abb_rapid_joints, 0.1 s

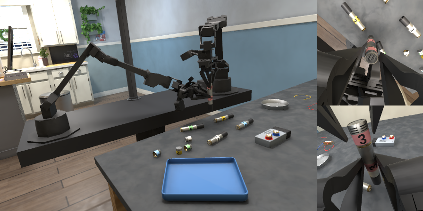R joints 75 45 73 -98 43 -65, 364 129 130, 83 48 -27, 50 -86 0, 19. L joints 47 20 76 0 84 -98, 368 133 180, -1 0 -100, 57 -82 -1, 31. Camera 1051 -428 370, -87 41 -29, 45 89 -10
T_ROB_R: MoveAbsJ [74.9,45.3,73.3,-97.6,43.2,-64.7], vmax, fine, tool0;
T_ROB_R: g_MoveTo 19.1;
T_ROB_L: MoveAbsJ [47.4,20.5,76.4,0.4,83.6,-98.3], vmax, fine, tool0;
T_ROB_L: g_MoveTo 30.8;

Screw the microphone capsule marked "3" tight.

T_ROB_R: g_MoveTo 9.1;
T_ROB_L: MoveAbsJ [47.4,20.5,76.4,0.4,83.6,-74.7], vmax, fine, tool0;
